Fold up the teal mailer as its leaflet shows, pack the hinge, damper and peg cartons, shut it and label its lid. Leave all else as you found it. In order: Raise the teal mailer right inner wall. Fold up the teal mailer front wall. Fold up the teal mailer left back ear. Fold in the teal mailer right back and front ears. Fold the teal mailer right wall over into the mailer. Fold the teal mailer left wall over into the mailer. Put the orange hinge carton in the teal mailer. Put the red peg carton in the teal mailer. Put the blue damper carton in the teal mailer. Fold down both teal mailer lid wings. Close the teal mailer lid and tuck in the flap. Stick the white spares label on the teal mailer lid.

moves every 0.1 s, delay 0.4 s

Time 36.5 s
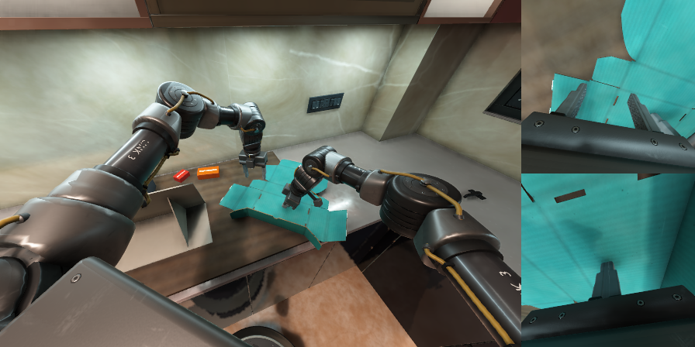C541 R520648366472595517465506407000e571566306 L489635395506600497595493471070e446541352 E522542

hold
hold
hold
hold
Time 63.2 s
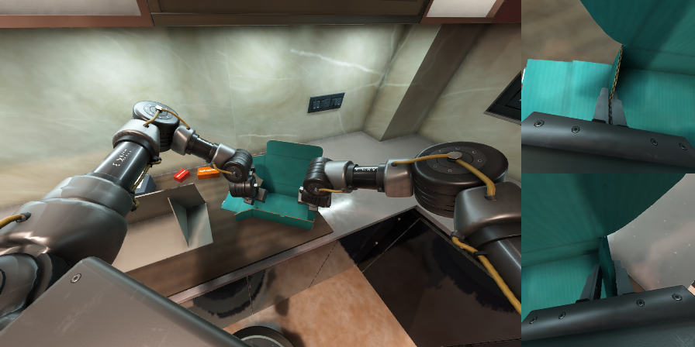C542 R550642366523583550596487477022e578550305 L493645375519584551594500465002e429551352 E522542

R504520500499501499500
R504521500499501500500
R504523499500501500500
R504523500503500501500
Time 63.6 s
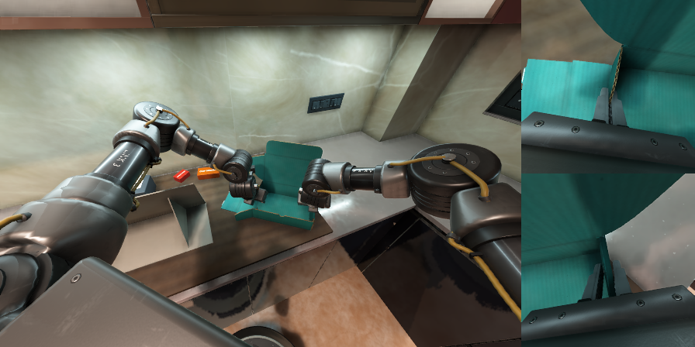C541 R550643366524583550596486477018e577550306 L492645375519584551594500465002e429551352 E522542

R504523501
R504522501
hold
R503519502507499499496
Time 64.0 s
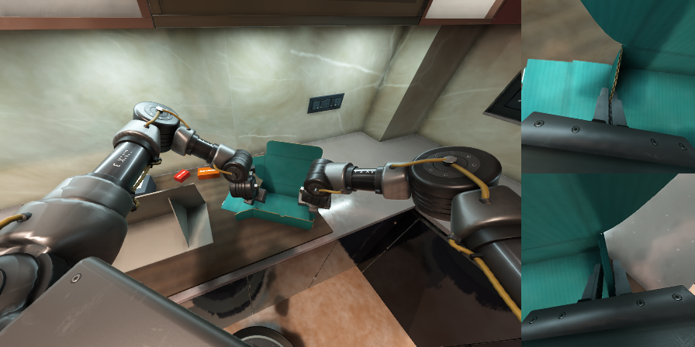C541 R550645366521586547596489476018e578552306 L493645375519584551594500465002e429551352 E522542

R502515504509499504508 L501501501
R501511505510498507500
R502510505509498505500
hold
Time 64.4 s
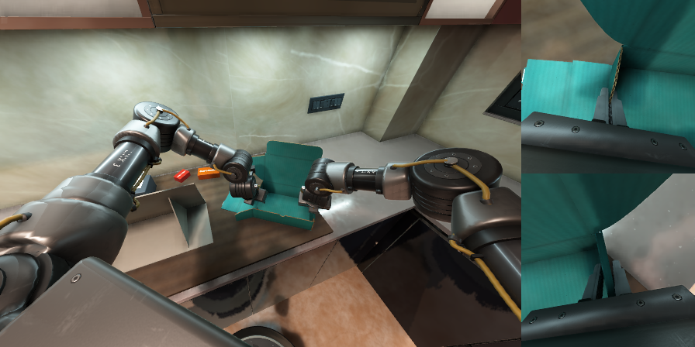C541 R550646365520587545596490475017e579552306 L493645375519584551594500465002e429551352 E522542

R505511503
hold
hold
hold
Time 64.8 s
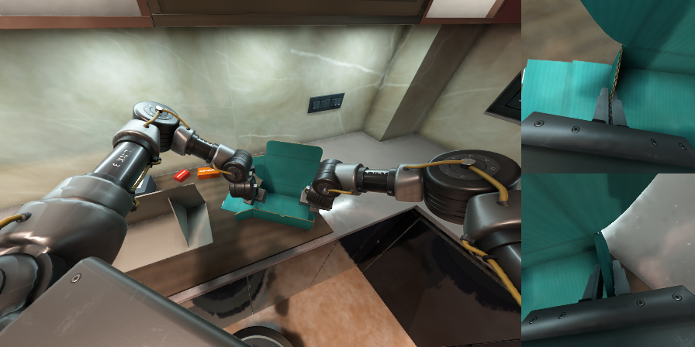C542 R549645365513587548596500474017e584552304 L492645375519584551594500465002e429551352 E522542

hold
hold
hold
hold
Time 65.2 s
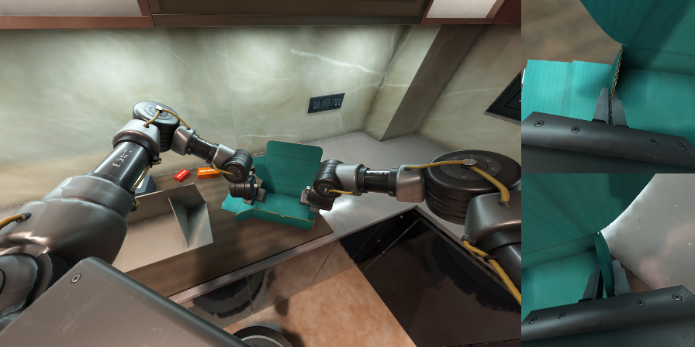C542 R549645365513587548596500474017e584552304 L493645375519584551594500465002e429551352 E522542

hold
hold
R506512502504497494510
R508512502503497489500
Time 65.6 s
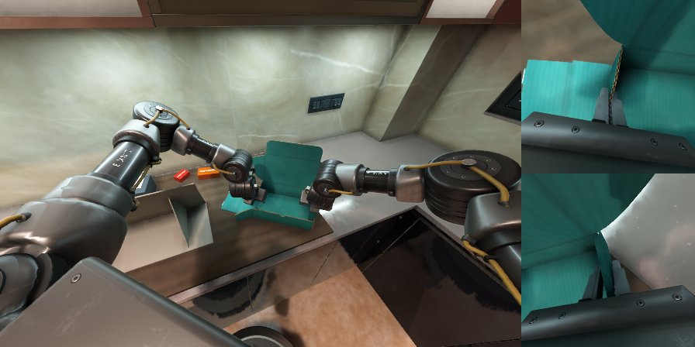C542 R549645365513587548596500474017e584552304 L493645375519584551594500465002e429551352 E522542

R509512502501497486500
R508513502501497487500
R507515503503498491500
R507519503
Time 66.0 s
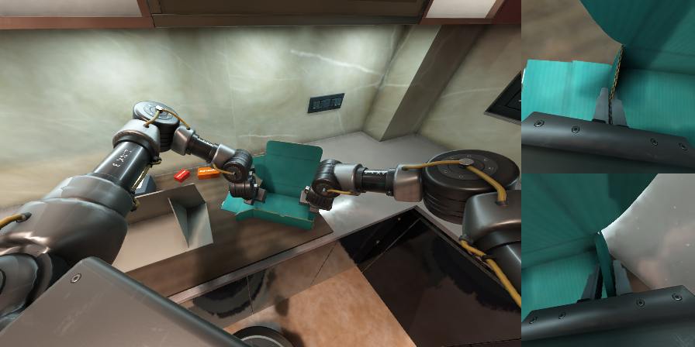C541 R549645365516586548597497474026e583552304 L492645375519584551594500465002e429551352 E522542

R507521502
R507523502
hold
Re500519500
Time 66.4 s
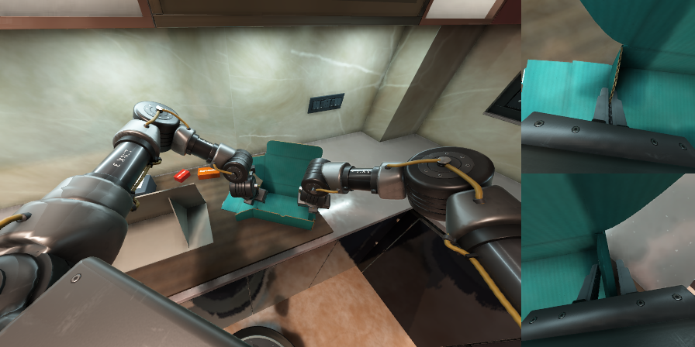C541 R550645365524586546596485478028e576552306 L493645375519584551594500465002e429551352 E522542

R506519503507501500500e512520498
R505515504509501505500
R505512505511501507500
R505510505511501507500
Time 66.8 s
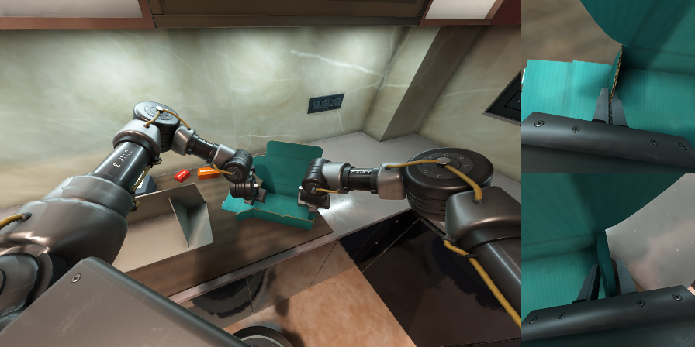C541 R550646365523587544597485479028e577553306 L493645375519584551594500465002e429551353 E522542

R506510504509500504500
hold
R507511503
hold
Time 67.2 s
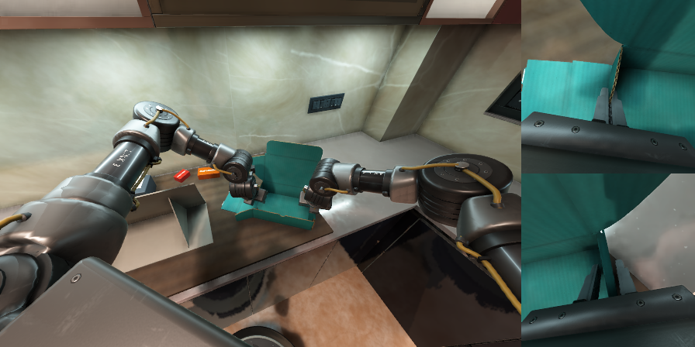C541 R549646365515587547597496477027e583555304 L493645375519584551594500465002e429551352 E522542

hold
R507506503505499499487
R506500503
R506498503505498497500
R505498503504498495500
R504499502501498492500
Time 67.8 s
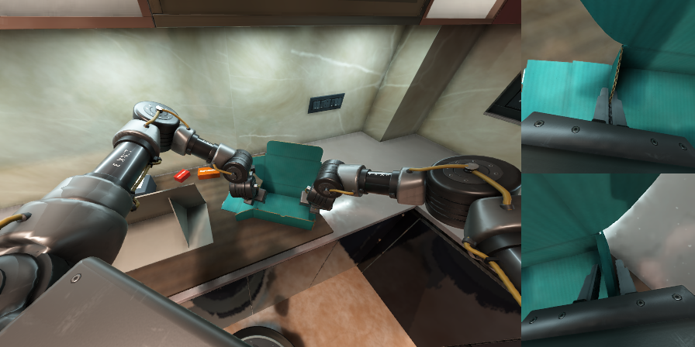C542 R549645366513586549597500475027e586555304 L493645375519584551594500465002e429551352 E522542

R504500501499499489500
R504501500498499489500
R504502500499500490500
R504502500499500492500
